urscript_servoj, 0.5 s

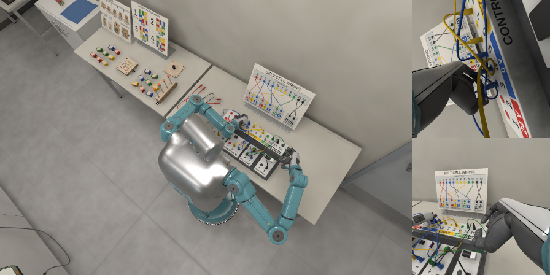R joints -30 61 52 131 98 -60 38, 376 -323 1061, 7 71 -70, 100 -9 0, 9, tips 17 30 106, 18 64 108, 7 44 75. L joints 75 16 -101 111 -1 -99 34, 509 68 912, 58 62 -53, -74 67 -2, 0, tips 17 -38 106, 20 -54 109, 6 -45 63. Torso joints 299. Base. Camera -136 -397 2387, 23 34 -91, 62 -77 -13
servoj([-0.5312, 1.0623, 0.9155, 2.2908, 1.7140, -1.0423, 0.6578]) # right
rq_move(232) # right
set_thumb([0.017, 0.030, 0.106]) # right
set_index([0.018, 0.064, 0.108]) # right
set_middle([0.007, 0.044, 0.075]) # right
servoj([1.3019, 0.2869, -1.7618, 1.9304, -0.0096, -1.7306, 0.5973]) # left
rq_move(255) # left
set_thumb([0.017, -0.038, 0.106]) # left
set_index([0.020, -0.054, 0.109]) # left
set_middle([0.006, -0.045, 0.063]) # left
set_torso([0.299])
set_base([0.000, 0.000, 0.0000])

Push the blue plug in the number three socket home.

servoj([-0.5297, 1.0662, 0.9131, 2.2885, 1.7147, -1.0404, 0.6594]) # right
servoj([1.2914, 0.2849, -1.7745, 1.9148, -0.0131, -1.7191, 0.5983]) # left
rq_move(254) # left
set_thumb([0.018, -0.048, 0.101]) # left
set_index([0.021, -0.042, 0.102]) # left
